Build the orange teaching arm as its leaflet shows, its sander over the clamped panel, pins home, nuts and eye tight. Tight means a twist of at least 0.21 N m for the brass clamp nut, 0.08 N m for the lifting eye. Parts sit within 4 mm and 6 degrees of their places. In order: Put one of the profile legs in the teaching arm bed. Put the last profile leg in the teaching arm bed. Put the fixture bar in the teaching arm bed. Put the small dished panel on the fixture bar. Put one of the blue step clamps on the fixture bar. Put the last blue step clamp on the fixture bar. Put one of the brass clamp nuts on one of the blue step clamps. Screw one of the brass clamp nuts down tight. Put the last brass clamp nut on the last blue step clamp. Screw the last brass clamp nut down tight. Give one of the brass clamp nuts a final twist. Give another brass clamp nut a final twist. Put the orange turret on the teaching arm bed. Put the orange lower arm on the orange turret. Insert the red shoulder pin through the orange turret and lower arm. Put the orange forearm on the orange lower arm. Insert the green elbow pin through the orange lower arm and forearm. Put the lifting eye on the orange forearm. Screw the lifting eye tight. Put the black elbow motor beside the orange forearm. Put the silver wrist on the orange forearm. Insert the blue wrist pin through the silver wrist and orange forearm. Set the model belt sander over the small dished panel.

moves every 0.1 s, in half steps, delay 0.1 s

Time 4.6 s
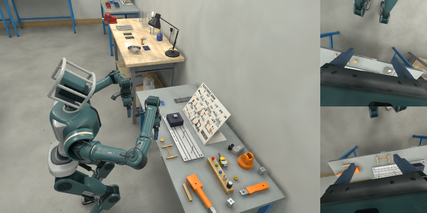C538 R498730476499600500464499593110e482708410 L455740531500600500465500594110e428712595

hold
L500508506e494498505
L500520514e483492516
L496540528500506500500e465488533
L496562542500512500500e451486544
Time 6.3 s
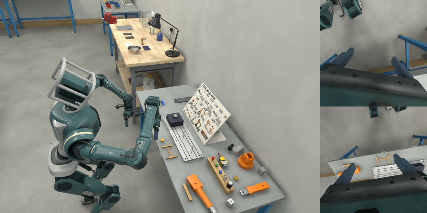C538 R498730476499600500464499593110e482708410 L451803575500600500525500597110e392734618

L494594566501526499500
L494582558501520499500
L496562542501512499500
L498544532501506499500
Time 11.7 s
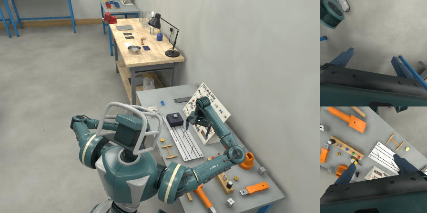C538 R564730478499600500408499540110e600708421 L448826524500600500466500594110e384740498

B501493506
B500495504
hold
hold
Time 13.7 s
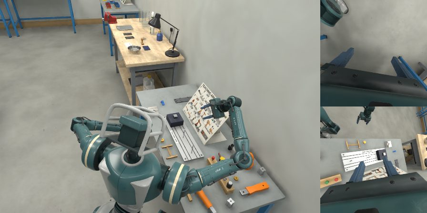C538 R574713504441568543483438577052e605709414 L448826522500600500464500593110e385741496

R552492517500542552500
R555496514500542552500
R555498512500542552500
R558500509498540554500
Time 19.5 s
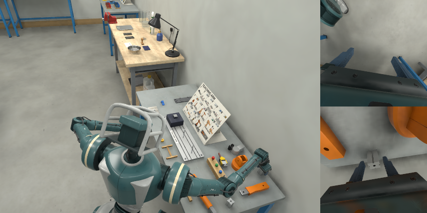C538 R678798464538591516461501592052e598761411 L448826522500600500464500593110e385740496

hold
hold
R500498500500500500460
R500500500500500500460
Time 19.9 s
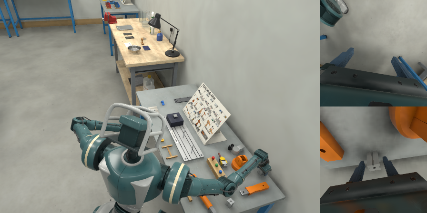C538 R678799464539591516461501592052e597760411 L448826522500600500464500593110e385740496

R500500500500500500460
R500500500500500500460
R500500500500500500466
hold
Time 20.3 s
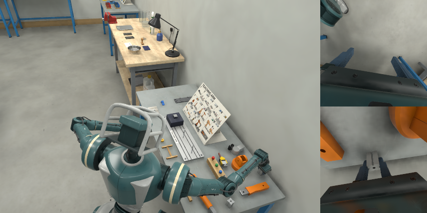C538 R678799464539591516461501592030e597760411 L448826522500600500464500593110e385740496

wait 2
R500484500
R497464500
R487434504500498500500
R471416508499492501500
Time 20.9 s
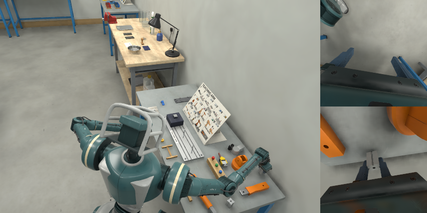C538 R678794464539591516461501592029e598760411 L448826522500600500464500593110e385740496

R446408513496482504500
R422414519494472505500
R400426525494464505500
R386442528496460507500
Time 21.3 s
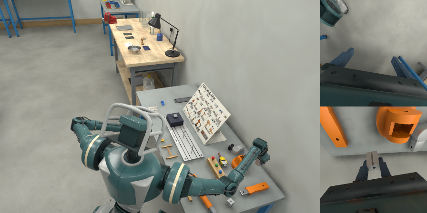C538 R665776467534592519448502585029e599759410 L448826522500600500464500593110e385740496

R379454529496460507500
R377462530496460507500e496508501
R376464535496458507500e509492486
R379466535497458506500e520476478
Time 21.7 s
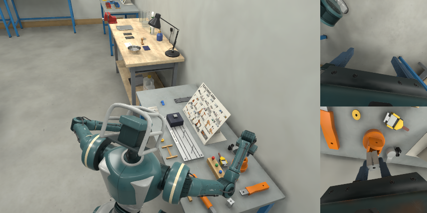C538 R641766473525594524426502567029e597762410 L448826522500600500464500593110e385740496

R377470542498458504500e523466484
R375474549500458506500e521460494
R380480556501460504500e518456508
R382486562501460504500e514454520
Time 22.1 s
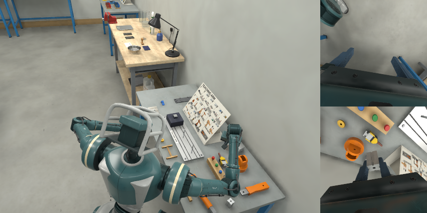C538 R615760482515595529409501542029e601755407 L448826522500600500464500593110e385740496

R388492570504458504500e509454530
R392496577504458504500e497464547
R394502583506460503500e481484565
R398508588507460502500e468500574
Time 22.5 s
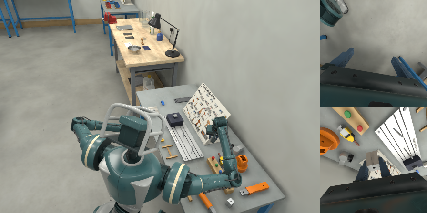C538 R590759499503594534401499511029e601746418 L448826522500600500464500593110e385740496

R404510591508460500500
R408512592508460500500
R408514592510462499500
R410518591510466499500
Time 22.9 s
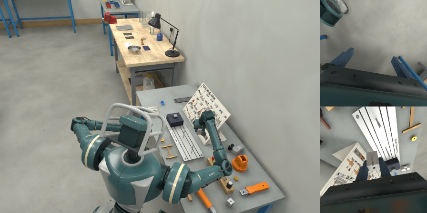C538 R570762518492592538402499482029e592747433 L448826522500600500464500593110e385741496

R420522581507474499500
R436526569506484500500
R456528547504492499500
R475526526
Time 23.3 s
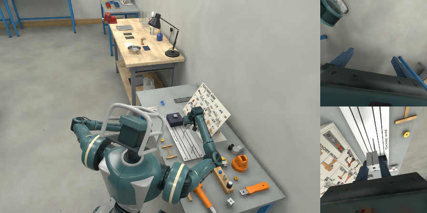C538 R557766531487591540405500469029e584747443 L448826522500600500464500593110e385741496

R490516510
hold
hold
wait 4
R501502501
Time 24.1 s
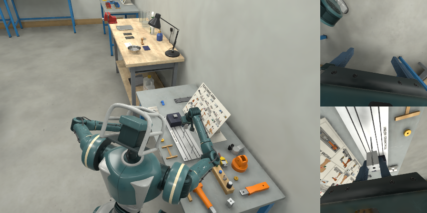C538 R555769533487591541405501469029e581748444 L448826522500600500464500593110e385741496

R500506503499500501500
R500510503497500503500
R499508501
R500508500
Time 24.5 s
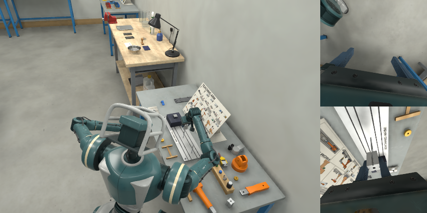C538 R555770534486591539405499469029e581748445 L448826522500600500464500593110e385741496

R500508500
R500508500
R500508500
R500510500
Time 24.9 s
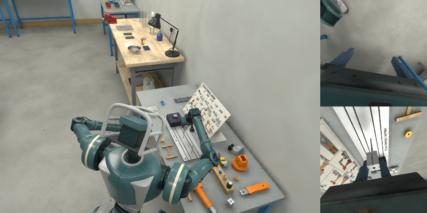C538 R555772534486591539405499469029e581749444 L448826522500600500464500593110e385741496

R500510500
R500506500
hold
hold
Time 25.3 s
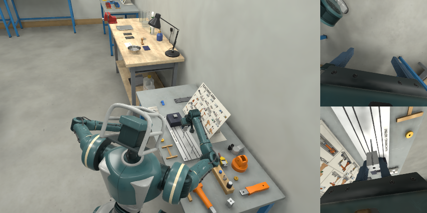C538 R555774534486591539405499469029e581750444 L448826522500600500464500593110e385741496

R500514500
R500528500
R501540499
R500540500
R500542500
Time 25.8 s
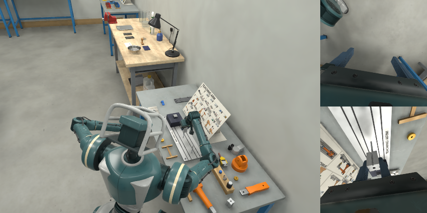C538 R555779534486591539405499469029e580753443 L448826522500600500464500593110e385741496

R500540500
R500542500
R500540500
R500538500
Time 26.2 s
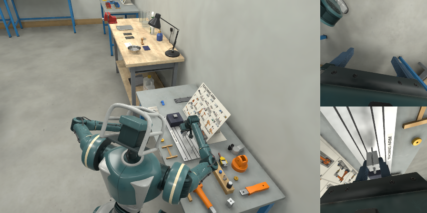C538 R555787534486591539405499469029e580756441 L448826522500600500464500593110e385741496

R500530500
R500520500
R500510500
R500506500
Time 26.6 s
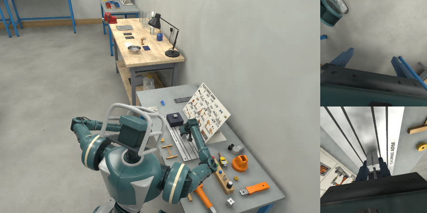C538 R555794534486591539405499469029e579759440 L448826522500600500464500593110e385741496

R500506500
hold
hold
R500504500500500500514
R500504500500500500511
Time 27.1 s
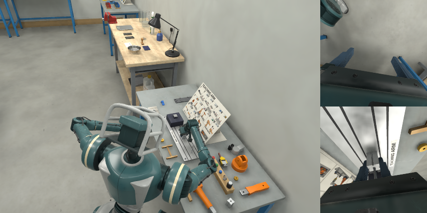C538 R555795534486591540405499469029e579760440 L448826522500600500464500593110e385741496

hold
hold
R502492496
R505478490
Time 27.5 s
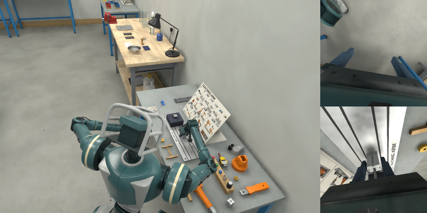C538 R555795534486591540405499469040e579760440 L448826522500600500464500593110e385741496

R503462480
R501450469e527484482
R492450447
R474460420
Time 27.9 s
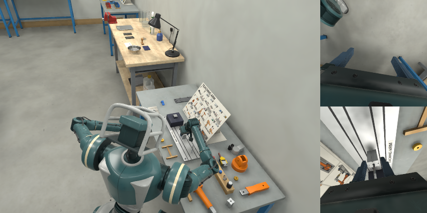C538 R556789530486591540405499469040e582758438 L448826522500600500464500593110e385740496

R458478400
R456490393
R472498386
R499500383
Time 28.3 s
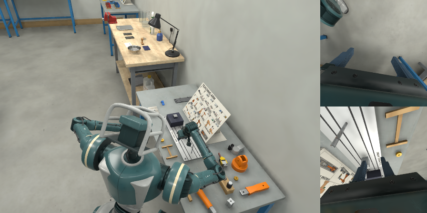C538 R549782511487591540405500469040e589761427 L448826522500600500464500593110e385740496

R526500382
R547502390
R557502403
R558500418
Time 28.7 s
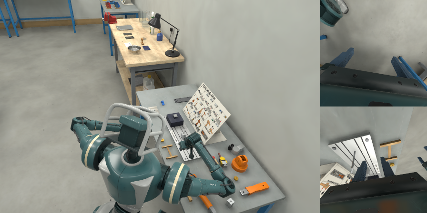C538 R553782487487591540405500469040e598761407 L448826522500600500464500593110e385740496

R549500438
R535500459
R522500477
hold
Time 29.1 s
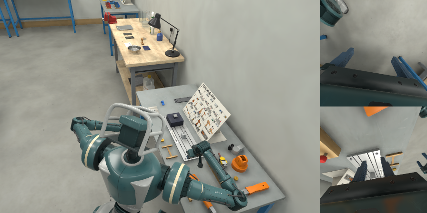C538 R563782473486591540405499469040e604754388 L448826522500600500464500593110e385740496

hold
hold
R500498500 L500498500
R500490500e501486499 L500490500e500490500
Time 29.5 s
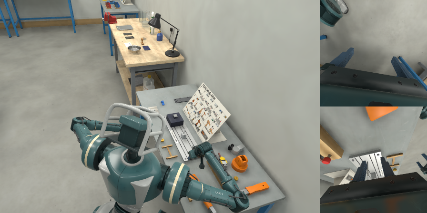C538 R564782472486591540405499469040e605752386 L448826522500600500464500593110e385740496

R500478500e501474499 L500476500e500476500
R500466500e500462497 L500464500e500464500
R500456500e501456499 L500456500e500456500
R500446500e501452501 L500448500e497452500
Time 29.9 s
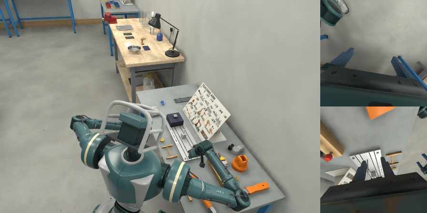C538 R564778472486591540405499469040e605748386 L448821522500600500464500593110e385736496

R500444500e501454501 L500444500e497452500
R500450500e500454500 L500450500e499452499
R500454500e500454500 L500454500e500454500
R500456500e500454500 L500456500e500454500
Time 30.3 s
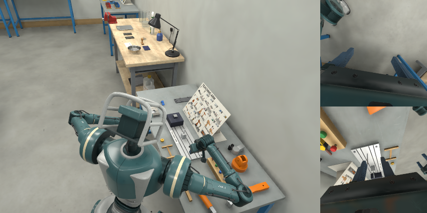C538 R564766472486591540405499469040e605738387 L448810522500600500464500593110e385726496

R500454500e500454500 L500454500e500454500
R500456500e500454500 L500456500e500454500
R500456500e500456500 L500456500e500456500
R500458500e500456500 L500458500e500456500
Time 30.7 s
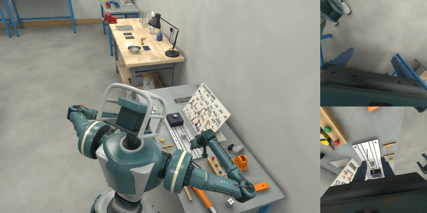C538 R564757472486591540405499469040e605728387 L448801522500600500464500593110e385716496

R500456500e500456500 L500456500e500456500
R500456500e500456500 L500456500e500456500
R500456500e500456500 L500456500e500456500
R500456500e500458500 L500456500e500456500
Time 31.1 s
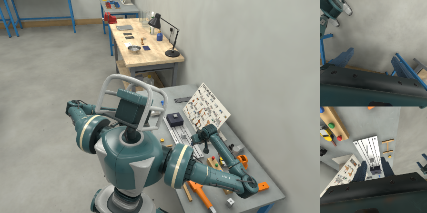C538 R564748472486591540405499469040e605719387 L448792522500600500464500593110e385707496

R500458500e499458499 L500458500e500458500
R500464500e499458496 L500464500e503460500
R500474500e499462496 L500474500e504466502
R500486500e500478497 L500486500e501480501
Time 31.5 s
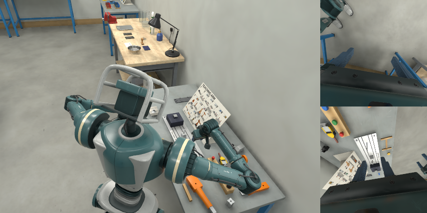C538 R564739472486591540405499469040e605710386 L448783522500600500464500593110e385698496

hold
hold
hold
hold
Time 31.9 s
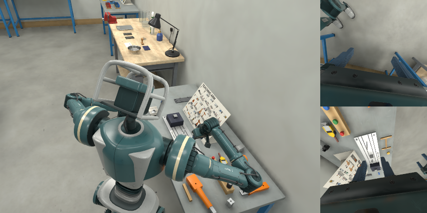C538 R564737472486591540405499469040e605707386 L448781522500600500464500593110e385696496

hold
R511494509504504499512
R525486518509508497500
R540480525514514495500
R546478528521520494500
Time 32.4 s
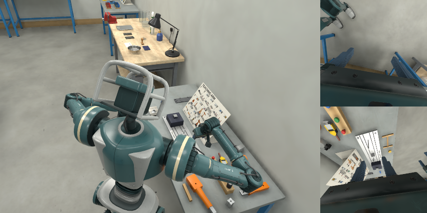C538 R566736474488590543404501472051e605707386 L448781522500600500464500593110e385696496

R547478530527522491500
R543480528530522491500
R543480525533520491500
R543482522533518491500
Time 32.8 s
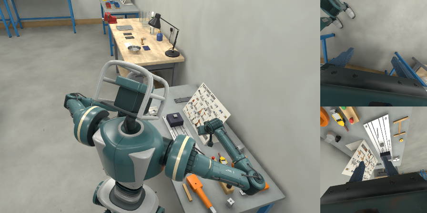C538 R576732480501581559401510487052e606704381 L448781522500600500464500593110e385696496

R549488520534518490500
R552496514534516490500
R546522490530506485500
R531546466525494479500
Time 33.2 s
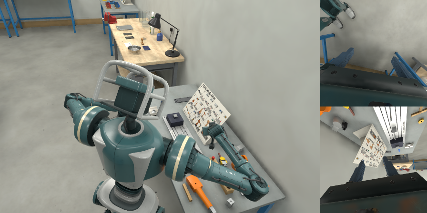C538 R586729484515564575402518504052e605702373 L448781522500600500464500593110e385696496

R510552455513480476500
R497546456502472476500
R495536466492470477500
R499528473488472478500
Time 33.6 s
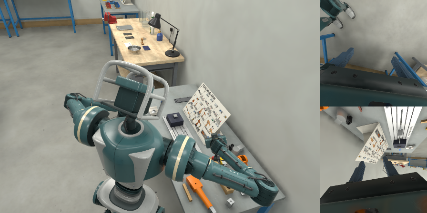C538 R590739476515553584406533496052e605687363 L448781522500600500464500593110e385696496

R502520479489476483500
R501518480492480488500
R500512486503494503500
R503506492512510519500
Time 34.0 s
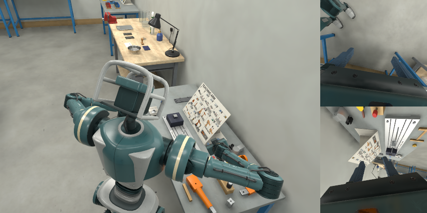C538 R590744471507557582413543477052e606677363 L448781522500600500464500593110e385696496

R503500497519518526500
R503500497520520527500
R505506490521520525500
R509514480519514523500
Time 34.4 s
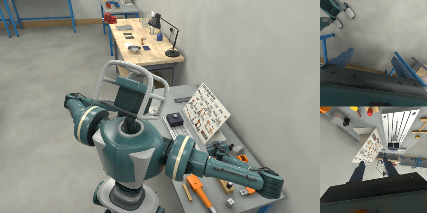C538 R590744470507548587406531490052e606677362 L448781522500600500464500593110e385696496

R511524468517504515500
R513532455513494507500
R510536449503482497500
R509536451493472490500
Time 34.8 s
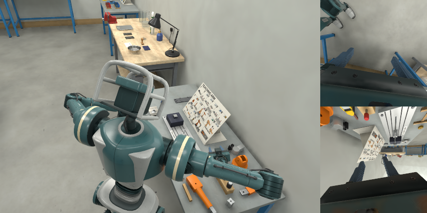C538 R593750462504538592402522496052e605674361 L448781522500600500464500593110e385696496

R511536451483468485500
R514538448479470484500
R516536450476472487500
R516536450475474488500
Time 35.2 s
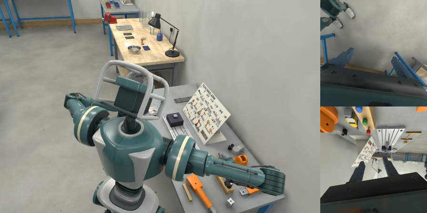C538 R595756453491547588408529475052e605669361 L448781522500600500464500593110e385696496

R518534450472476488500e502462526
R518534450471478486500e506454547
R517532454468480486500e507450565
R513528458468482486500e505452578
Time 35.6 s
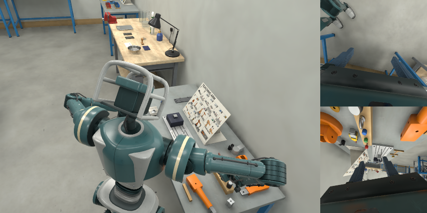C538 R598764442481564574417529453052e605662367 L448781522500600500464500593110e385696496

R512526461468482486500e502456586
R512524464468482486500e498462585
R514522465466484485500e492468585
R514522465466486485500e489472585
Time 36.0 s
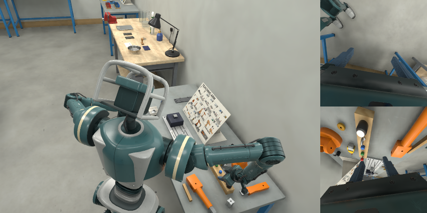C538 R601770434479581555427524436052e606652384 L448781522500600500464500593110e385696496

R514524462465490486500e486480587
R518524458465494483500e485488583
R521526455465498483500e488498563
R523528454466504485500e493506548
